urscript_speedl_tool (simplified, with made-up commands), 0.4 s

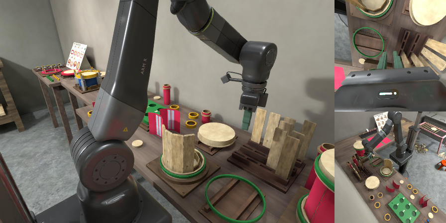R 257 330 561, 0 100 0, 50 0 87, 17. Base. Camera 1401, -1 44 90, 100 2 0

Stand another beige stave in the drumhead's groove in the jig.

speedl(in_tool([-0.206, 0.159, 0.003, 0.00, 0.00, 0.97]), a=5)
rq_move(215)
set_base([0.000, 0.000, 0.000])
